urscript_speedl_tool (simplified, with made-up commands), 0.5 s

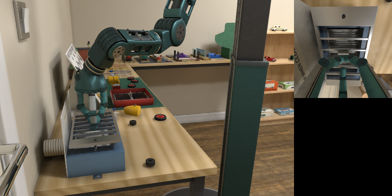R -163 298 715, 0 100 0, 95 0 -30, 16, tips 0 -4 151, 6 3 152, -32 19 152. Base. Camera 401, 0 30 95, 100 0 0

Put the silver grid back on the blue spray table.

speedl(in_tool([-0.001, 0.001, 0.019, 0.00, 0.00, 0.00]), a=5)
rq_move(193)
set_thumb([0.000, 0.000, 0.000])
set_index([0.000, 0.000, 0.000])
set_middle([0.000, 0.000, 0.000])
set_base([0.000, 0.000, 0.000])
